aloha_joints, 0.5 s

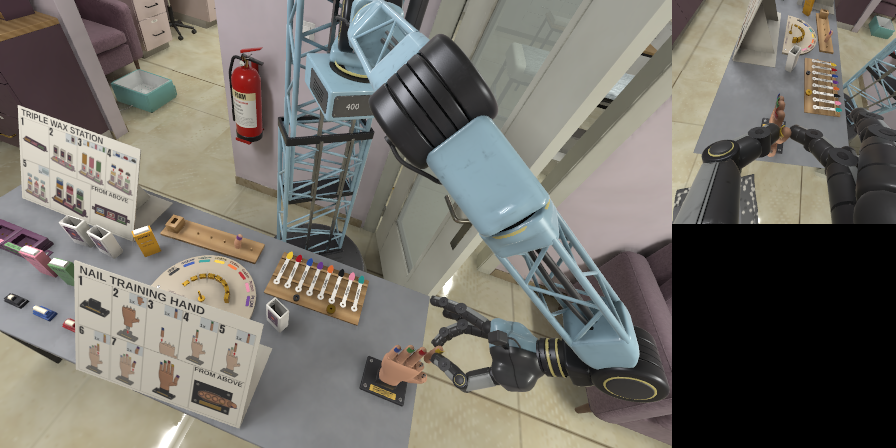R joints 21 79 53 75 111 -100 76, 727 -31 275, -45 -50 -74, -82 56 12, 9, tips 0 -17 175, 30 96 176, 0 16 178, -30 95 177. Torso joints 799. Base. Camera 819 -394 884, -57 33 -76, 33 93 15
[0.360, 1.379, 0.918, 1.313, 1.929, -1.753, 1.329, 0.06, 0.000, -0.017, 0.175, 0.030, 0.096, 0.176, 0.000, 0.016, 0.178, -0.030, 0.095, 0.177, 0.799, 0.000, 0.000, 0.000]

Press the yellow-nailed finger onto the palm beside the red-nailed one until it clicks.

[0.358, 1.385, 0.912, 1.307, 1.914, -1.740, 1.324, 0.00, 0.000, 0.002, 0.166, 0.030, 0.096, 0.176, 0.000, -0.017, 0.161, -0.030, 0.095, 0.177, 0.799, 0.000, 0.000, 0.000]
